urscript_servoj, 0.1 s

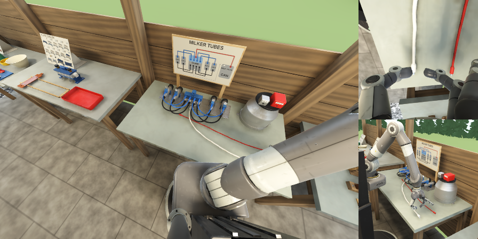R joints 70 32 -2 126 3 18 -59, 206 -427 71, 5 -9 -99, 91 -41 9, 25, tips 0 -25 158, 30 125 157, 0 23 160, -30 124 157. Torso joints 826. Base. Head 2 56. Camera 10 158 863, 56 2 -83, 3 -100 0
servoj([1.2180, 0.5657, -0.0370, 2.1991, 0.0597, 0.3166, -1.0290])
rq_move(213)
set_thumb([0.000, -0.025, 0.158])
set_index([0.030, 0.125, 0.157])
set_middle([0.000, 0.023, 0.160])
set_ring([-0.030, 0.124, 0.157])
set_torso([0.826])
set_base([0.000, 0.000, 0.0000])
set_head([0.0348, 0.9780])

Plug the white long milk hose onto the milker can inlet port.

servoj([1.2124, 0.6138, -0.0548, 2.2048, 0.0728, 0.2205, -1.0052])
set_thumb([0.000, -0.026, 0.158])
set_base([0.000, 0.000, -0.0002])
set_head([0.0347, 0.9765])
